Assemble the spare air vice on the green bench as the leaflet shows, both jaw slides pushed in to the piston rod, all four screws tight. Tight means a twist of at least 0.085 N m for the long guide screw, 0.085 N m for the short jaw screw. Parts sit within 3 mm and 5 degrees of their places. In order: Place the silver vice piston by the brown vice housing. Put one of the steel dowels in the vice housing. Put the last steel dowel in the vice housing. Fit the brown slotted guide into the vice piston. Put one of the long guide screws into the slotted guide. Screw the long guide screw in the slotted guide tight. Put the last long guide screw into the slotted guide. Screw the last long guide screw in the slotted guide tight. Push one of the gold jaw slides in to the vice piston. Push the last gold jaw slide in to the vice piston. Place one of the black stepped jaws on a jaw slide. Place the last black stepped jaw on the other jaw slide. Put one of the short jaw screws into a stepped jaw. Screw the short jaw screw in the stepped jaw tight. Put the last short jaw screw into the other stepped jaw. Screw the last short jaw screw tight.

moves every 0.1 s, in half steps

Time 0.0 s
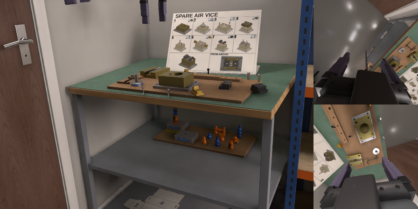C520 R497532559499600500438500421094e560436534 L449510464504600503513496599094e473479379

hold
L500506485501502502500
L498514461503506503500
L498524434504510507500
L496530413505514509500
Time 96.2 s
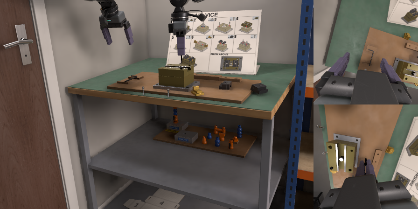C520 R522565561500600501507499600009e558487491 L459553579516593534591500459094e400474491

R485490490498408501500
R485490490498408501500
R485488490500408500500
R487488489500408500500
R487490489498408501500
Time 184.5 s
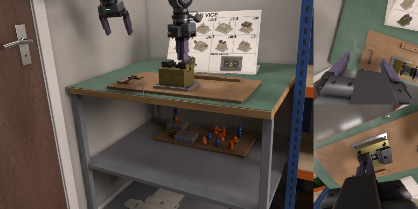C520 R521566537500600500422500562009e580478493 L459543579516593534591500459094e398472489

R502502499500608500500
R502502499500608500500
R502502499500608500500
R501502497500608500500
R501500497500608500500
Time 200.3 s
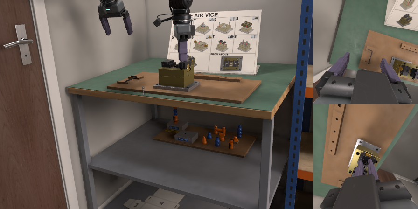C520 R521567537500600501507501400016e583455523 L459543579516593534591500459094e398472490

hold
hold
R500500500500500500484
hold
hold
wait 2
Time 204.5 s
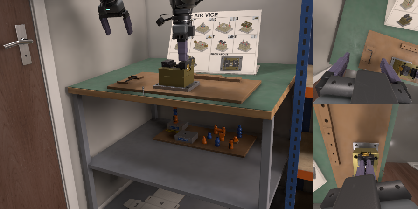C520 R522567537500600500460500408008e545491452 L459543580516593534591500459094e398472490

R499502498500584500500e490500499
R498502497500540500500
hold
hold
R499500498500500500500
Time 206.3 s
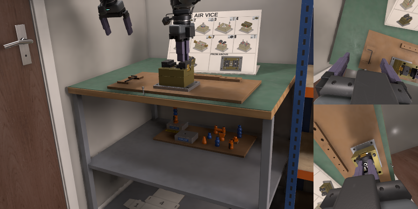C520 R522567537500600501437500422016e543491451 L459543579516593534591500459094e398472489

R498500501499424498500
R498500501499398498500
R500500500500392500500
R500500500499392503500
R500500500498392501500
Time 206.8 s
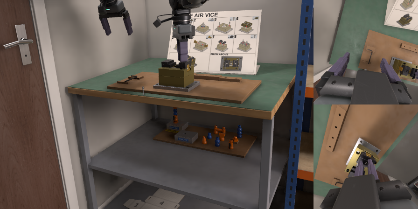C520 R521567537500600500528500404016e548491453 L459543579516593534591500459094e398472489

R499500503500392500500
R500500500500392500500e523500524
R500500500498392501500
R500500500498392501500
R500500500498392501500
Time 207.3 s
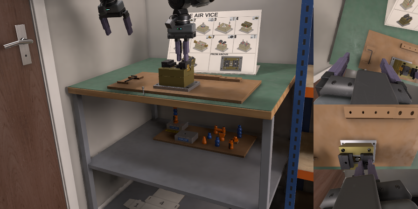C520 R521567537500600500597500476016e555491459 L459543579516593534591500459094e398472489

R500500500500394500500e531496542
R500500500500394500500
R500500500498392501500
R500500500498392501500
R500502500498392501500
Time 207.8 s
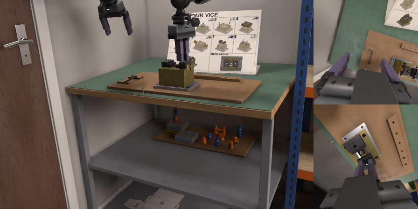C520 R521567537500600500577500564016e565489471 L459543579515593534591500459094e398472490

R501500502499392498500
R500500500500392500500
R500500500498392501500
R502500499498394501500
R498500501500392500500
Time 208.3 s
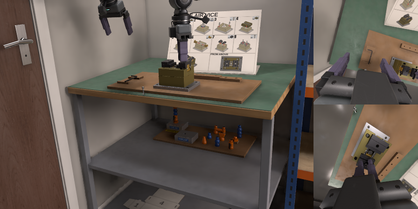C520 R521567537500600500475500597016e576482486 L459543579516593534591500459094e398472489

R500500500500392500500
R500500500500392500500
R499500503500392500500
R498500501498392501500
R500498500498392501500
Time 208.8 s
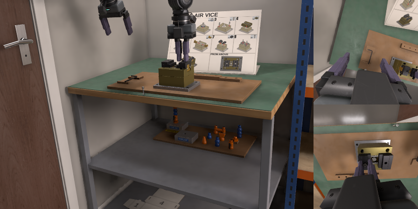C520 R521567537500600500404500527016e583474499 L459543579516593534591500459094e398472489

R500498500500392500500
R500500500500392500500
R498500501500392500500
R500500500500392500500
R500500500500390500500
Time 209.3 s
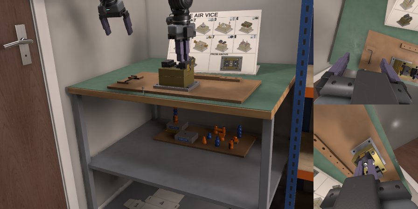C520 R521567537500600501427501431016e584465512 L459543579516593534591500459094e398472489

R500498500500392500500
R500498500497392499500
R500500500497392499500
R501500502500420500500
R500500500500466500500
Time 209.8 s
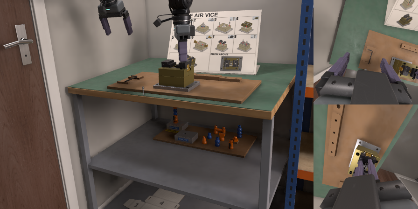C520 R521567537500600501504501400016e582455524 L459543579515593534591500459094e398472490

R499500498
R498500501500500500500
R500500500500500500484
hold
hold
hold
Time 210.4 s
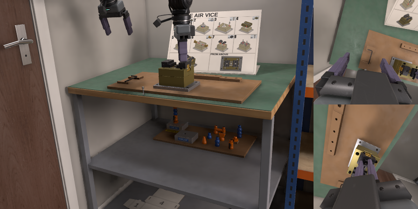C520 R521567537500600500507500400009e582455524 L459543579516593534591500459094e398472489

hold
hold
hold
R500500500500528500500
R500500500501574502500
R500500500501602502500
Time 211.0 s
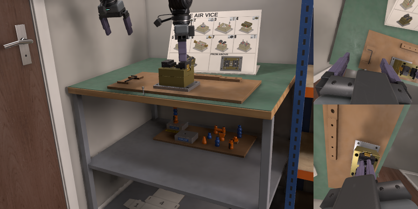C520 R521567537500600500481500402009e583457521 L459543579516593534591500459094e398472489

R500500500500608500500
R500500500500608500500
R499500498500608500500
R499500498500608500500
R499500498500610500500
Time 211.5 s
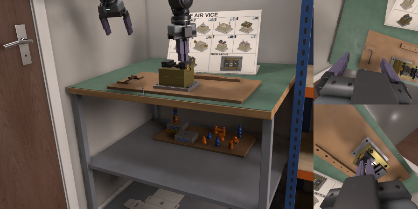C520 R521567537500600501406501466009e584467509 L459543579516593534591500459094e398472489

R499500498500608500500
R498500497500608500500
R496500498500608500500
R496500498499608503500
R496500498499608503500
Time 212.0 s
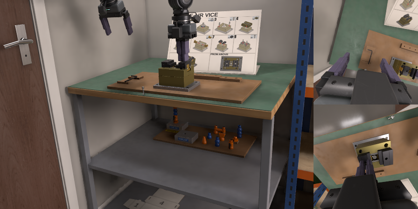C520 R522567537501600500423500564009e581476496 L459543579516593534591500459094e398472489

R496500498500608500500
R495500499500608500500
R495500499501608502500
R495500499501610502500
R495500499499610503500
